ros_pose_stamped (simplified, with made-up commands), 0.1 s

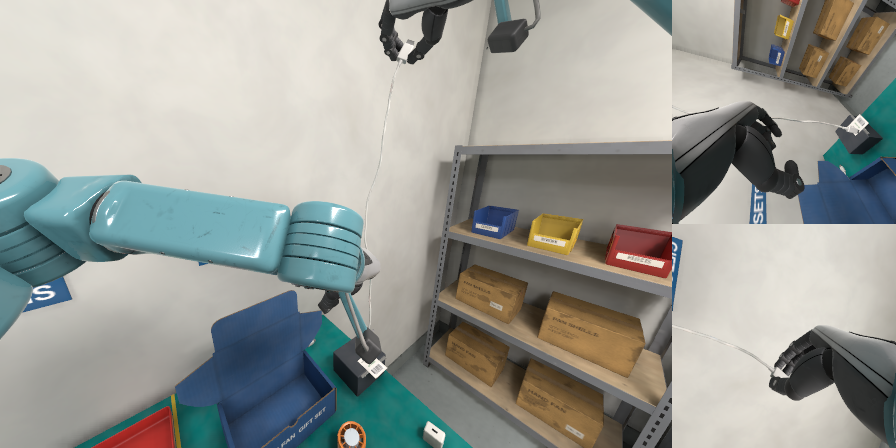R 580 -58 809, 95 -2 -32, 15 91 38, 12, tips 16 34 124, 21 60 125, 4 61 125. L 487 30 419, 43 33 -84, -78 61 -16, 28, tips 16 -17 107, 16 -77 108, 6 -44 74. Base. Head 6 17. Camera 147 9 652, 95 10 -30, 10 -99 0
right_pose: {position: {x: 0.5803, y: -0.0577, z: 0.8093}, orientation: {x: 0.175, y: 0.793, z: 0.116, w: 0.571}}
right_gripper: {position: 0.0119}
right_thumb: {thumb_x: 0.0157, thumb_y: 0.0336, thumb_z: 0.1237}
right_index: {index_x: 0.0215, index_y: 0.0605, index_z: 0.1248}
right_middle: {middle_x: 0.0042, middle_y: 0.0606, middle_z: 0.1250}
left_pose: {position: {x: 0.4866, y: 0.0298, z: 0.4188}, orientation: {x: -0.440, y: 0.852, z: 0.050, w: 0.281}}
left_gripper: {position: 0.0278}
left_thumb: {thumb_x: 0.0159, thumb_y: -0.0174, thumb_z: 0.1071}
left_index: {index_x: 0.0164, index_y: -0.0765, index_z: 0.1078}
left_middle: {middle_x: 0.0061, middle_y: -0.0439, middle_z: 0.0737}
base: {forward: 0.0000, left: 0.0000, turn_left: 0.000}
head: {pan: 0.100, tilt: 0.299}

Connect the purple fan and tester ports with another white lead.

right_pose: {position: {x: 0.5799, y: -0.0578, z: 0.8093}, orientation: {x: 0.174, y: 0.793, z: 0.116, w: 0.572}}
right_gripper: {position: 0.0000}
right_thumb: {thumb_x: 0.0172, thumb_y: 0.0496, thumb_z: 0.1183}
right_index: {index_x: 0.0208, index_y: 0.0511, index_z: 0.1216}
right_middle: {middle_x: 0.0046, middle_y: 0.0539, middle_z: 0.1225}
left_pose: {position: {x: 0.4872, y: 0.0232, z: 0.3999}, orientation: {x: -0.384, y: 0.856, z: 0.052, w: 0.343}}
left_gripper: {position: 0.0277}
left_thumb: {thumb_x: 0.0159, thumb_y: -0.0176, thumb_z: 0.1072}
left_index: {index_x: 0.0164, index_y: -0.0771, index_z: 0.1077}
left_middle: {middle_x: 0.0061, middle_y: -0.0439, middle_z: 0.0736}
base: {forward: -0.0002, left: 0.0002, turn_left: 0.000}
head: {pan: 0.102, tilt: 0.301}
